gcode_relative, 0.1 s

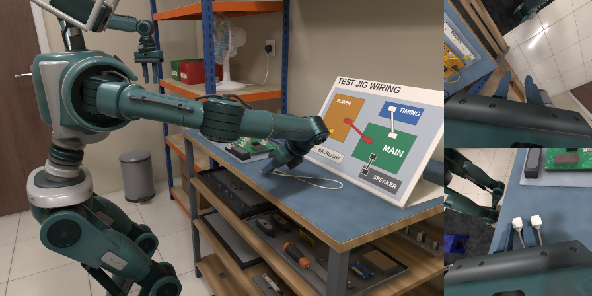R 484 -293 24, -23 67 -71, 94 33 0, 20. L 315 326 242, -1 0 -100, -71 70 1, 30. Base. Camera -52 -1059 424, 42 84 -33, 89 -46 -4

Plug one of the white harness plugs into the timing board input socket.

T1 G91 G1 X6.7 Y6.9 Z13.2 A-1.6 B-2.2 C2.1 S0.0
